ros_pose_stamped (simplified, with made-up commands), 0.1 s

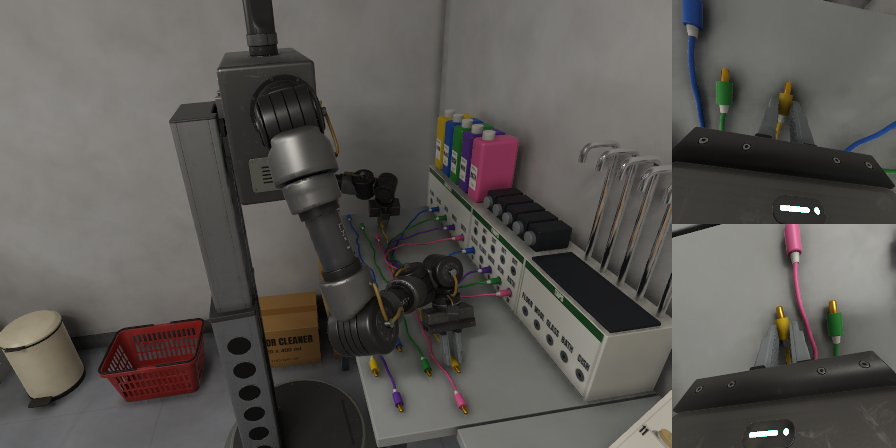R 381 -330 17, 0 -42 -91, -100 0 0, 16. L 425 358 17, 6 42 -91, 99 -16 0, 16. Base. Camera 16 -959 745, 15 87 -46, 98 -20 -6
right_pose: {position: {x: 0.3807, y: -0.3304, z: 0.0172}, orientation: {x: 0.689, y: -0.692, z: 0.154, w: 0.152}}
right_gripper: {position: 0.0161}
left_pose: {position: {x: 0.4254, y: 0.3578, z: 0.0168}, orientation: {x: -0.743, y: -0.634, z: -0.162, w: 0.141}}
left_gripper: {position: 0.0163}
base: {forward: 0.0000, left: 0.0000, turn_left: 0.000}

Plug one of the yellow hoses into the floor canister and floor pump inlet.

right_pose: {position: {x: 0.3892, y: -0.3162, z: 0.0510}, orientation: {x: 0.739, y: -0.636, z: 0.196, w: 0.107}}
right_gripper: {position: 0.0003}
left_pose: {position: {x: 0.4324, y: 0.3612, z: 0.0516}, orientation: {x: -0.787, y: -0.577, z: -0.197, w: 0.090}}
left_gripper: {position: 0.0000}
